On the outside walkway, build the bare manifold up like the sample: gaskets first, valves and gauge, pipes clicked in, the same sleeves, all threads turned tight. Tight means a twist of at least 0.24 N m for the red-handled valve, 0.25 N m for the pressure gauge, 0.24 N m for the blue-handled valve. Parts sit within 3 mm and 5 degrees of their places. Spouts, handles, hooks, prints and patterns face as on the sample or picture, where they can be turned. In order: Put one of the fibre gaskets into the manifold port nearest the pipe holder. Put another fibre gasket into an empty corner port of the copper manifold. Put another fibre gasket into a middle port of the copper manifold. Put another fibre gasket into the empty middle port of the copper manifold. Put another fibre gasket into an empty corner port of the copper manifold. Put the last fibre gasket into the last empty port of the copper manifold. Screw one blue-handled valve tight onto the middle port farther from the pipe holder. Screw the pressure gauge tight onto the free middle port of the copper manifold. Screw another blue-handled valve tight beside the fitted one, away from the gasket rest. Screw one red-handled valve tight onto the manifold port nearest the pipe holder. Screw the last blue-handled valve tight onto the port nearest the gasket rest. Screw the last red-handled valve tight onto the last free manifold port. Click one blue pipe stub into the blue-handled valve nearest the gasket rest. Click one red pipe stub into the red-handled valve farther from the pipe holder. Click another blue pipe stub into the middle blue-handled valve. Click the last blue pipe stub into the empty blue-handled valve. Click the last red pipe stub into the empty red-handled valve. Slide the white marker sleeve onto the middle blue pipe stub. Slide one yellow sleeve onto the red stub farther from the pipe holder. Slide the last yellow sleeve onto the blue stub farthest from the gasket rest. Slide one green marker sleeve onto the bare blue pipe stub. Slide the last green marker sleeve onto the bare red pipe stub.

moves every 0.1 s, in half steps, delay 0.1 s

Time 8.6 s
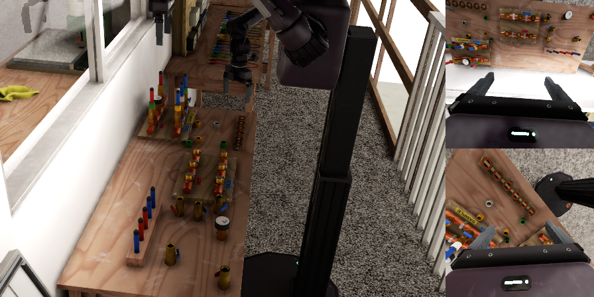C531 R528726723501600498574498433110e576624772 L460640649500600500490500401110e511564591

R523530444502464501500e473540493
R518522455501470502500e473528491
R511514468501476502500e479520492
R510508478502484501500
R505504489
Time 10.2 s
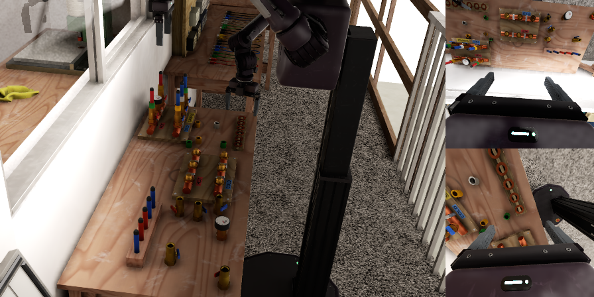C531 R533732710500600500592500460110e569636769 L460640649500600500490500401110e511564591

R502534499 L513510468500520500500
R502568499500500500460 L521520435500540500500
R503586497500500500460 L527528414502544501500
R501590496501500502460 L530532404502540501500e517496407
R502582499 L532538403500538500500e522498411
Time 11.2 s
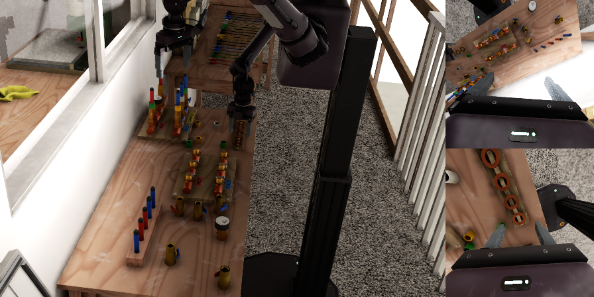C531 R533758710500600500592500460059e567647765 L472655612500600500438500422110e518566555

L527558416500530500500e521540429
L528560420500530500500e519552430
L527566424498528499500e515560436
L526572426498528499500e519566439
L523576430500528500500e524566442
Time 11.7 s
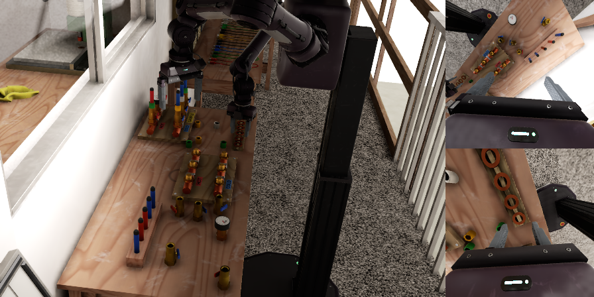C531 R533758710500600500592500460052e567647765 L479671590500600500418500443110e523579534

L521580437499526502500e522574448
L521588446499524502500e518580457
L517592453500524500500e516582465
L512594462498520499500e509576475
L510596472498518501500e501564488
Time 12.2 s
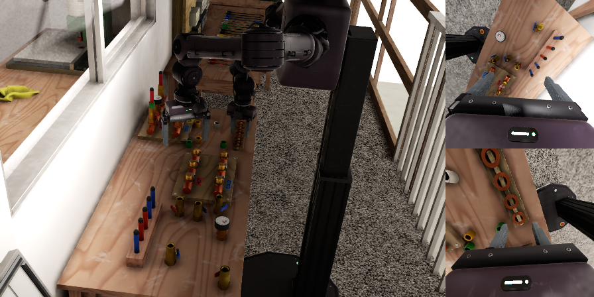C531 R533758710500600500592500460052e567647765 L484694574500600501406501465110e529600521

L509584484499514502500e500548494
L506564493500508500500e497540497
L502536499500504500500e493522502
L502512501
hold
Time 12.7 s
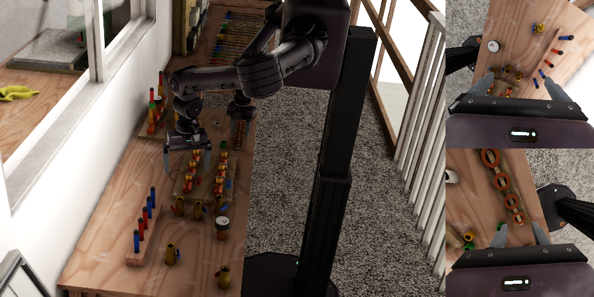C531 R533758710500600500592500460052e567647765 L486714569501600500403501475110e528613520

hold
hold
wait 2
L504500501
hold
hold
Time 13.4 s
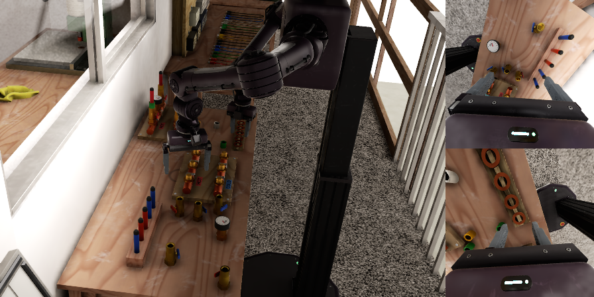C531 R533758710500600500592500460052e567647765 L486714570500600500403500476110e529612519

hold
R500522500500510500500
R498542501498520499500
R500548500498516499500
R500544500
R502538499500502500500
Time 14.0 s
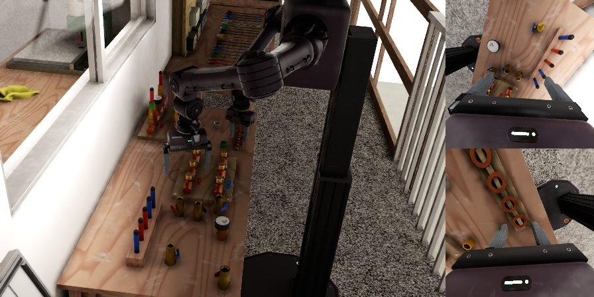C531 R532765710500600500587500451052e567651763 L486714570500600500403500476110e529612519

R502530501
R502516501
hold
hold
R500500500499500502481
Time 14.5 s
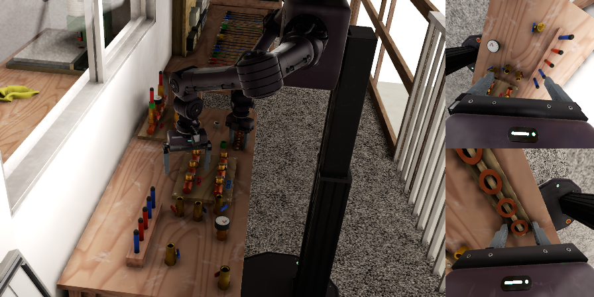C531 R533772710500600500587499451052e566654761 L486714570500600500403500476110e529612519

hold
hold
hold
hold
hold
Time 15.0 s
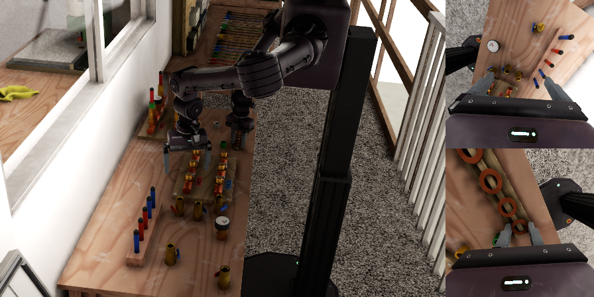C531 R532772710500600500587500451036e566654761 L486714570500600500403500476110e529612519

hold
R502500501500500500497
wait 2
R498470493
R493438481
R478430459
R467440437e462518481
R459454423e445536465
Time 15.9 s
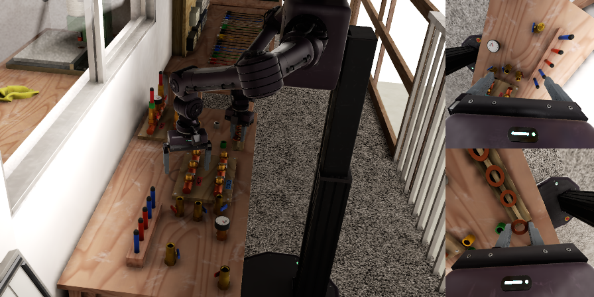C531 R530761706500600499587500450036e565652762 L486714570500600500403500476110e529612519

R452466417e436546452
R452476415
R453482413
R453488411
R452490410e417518422
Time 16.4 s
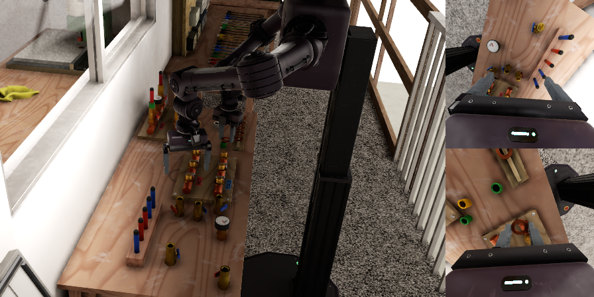C531 R517752683500600499587500450036e549664749 L486714570500600500403500476110e529613519

R451494412e402492424
R451496412e401478420
R453498413e413476415
R451500412500500500500e433484410
R453502413
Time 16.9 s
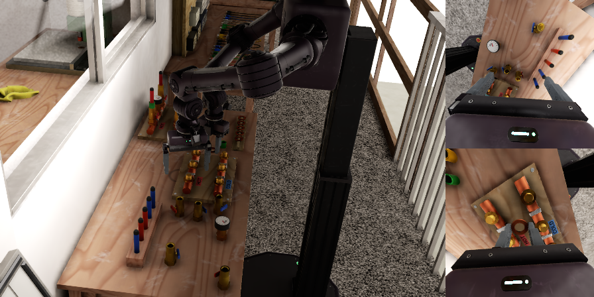C531 R503750659500600500587500450036e525663727 L486714569500600500403500476110e529613519

R453504413
R452506415
R454508417
R463510430
R472510449
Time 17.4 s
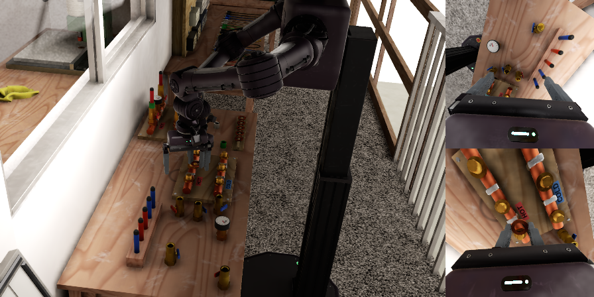C531 R490752635500600500587500451036e516661700 L486714569500600500403500476110e529613519

R486506474
hold
R501500502
hold
R501502502
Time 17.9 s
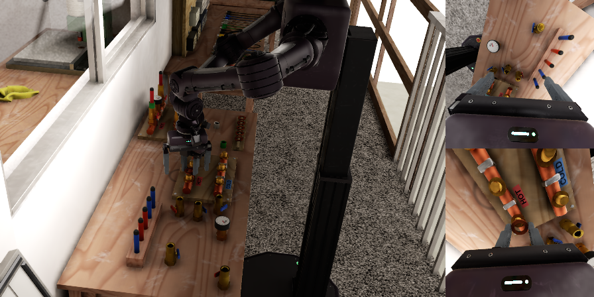C531 R486753627500600500587500450036e516660691 L486714569500600500403500476110e529613519

R499512504
R497524505
R497530503
R501528502
R502524501
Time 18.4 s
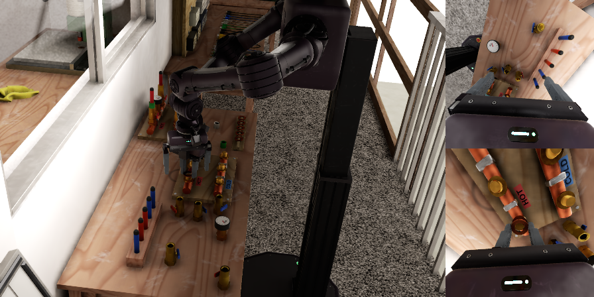C531 R485758628500600500587500451036e517661689 L486714569500600500403500476110e529613519

R502518501
hold
hold
hold
R503508503500500500510
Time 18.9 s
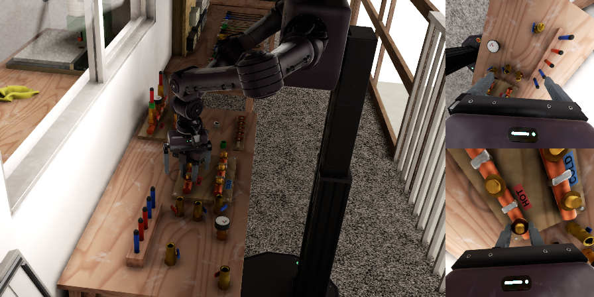C531 R485761628500600500587500451036e518662688 L486714569500600500403500476110e529613519

hold
hold
hold
R502502501
hold
